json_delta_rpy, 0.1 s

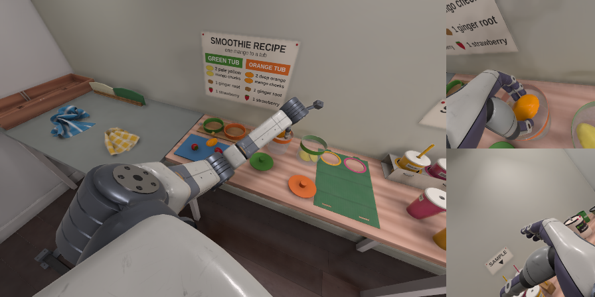R 460 -389 355, 71 70 -2, 66 -66 36, 96, tips 15 -12 123, 21 106 124, 4 106 125, -13 107 122, -28 104 102. L 704 325 104, 22 -13 -97, -49 -87 0, 41, tips 15 -19 124, 24 -75 125, 7 -74 125, -10 -42 56, -22 -42 51. Base. Head 48 45. Camera 104 60 598, 47 53 -71, 74 -67 0

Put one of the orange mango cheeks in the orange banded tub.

{"left": {"grip": 0.44, "thumb": {"thumb_x": 0.0, "thumb_y": 3.1, "thumb_z": 0.0}, "index": {"index_x": 0.1, "index_y": -3.2, "index_z": 0.1}, "middle": {"middle_x": 0.0, "middle_y": -3.1, "middle_z": 0.0}}}
